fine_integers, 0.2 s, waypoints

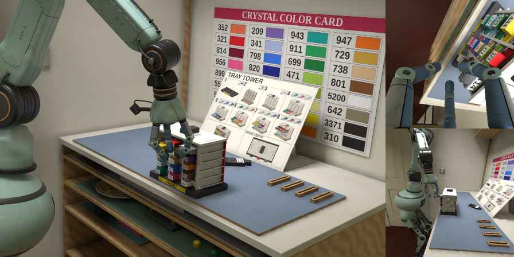R 270 -318 143, 18 0 -98, 98 1 18, 37, tips 0 -26 146, 23 13 146, -23 13 146. Base. Camera -471 -1240 527, 64 73 -26, 76 -65 5
27017,-31818,14265,21145,21413,1866,3693,0,-2595,14634,2318,1330,14635,-2326,1316,14640,0,0,0

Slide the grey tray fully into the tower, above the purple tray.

27210,-33006,14168,21093,21355,2017,3663,0,-2605,14633,2351,1267,14627,-2331,1333,14634,0,-1,0
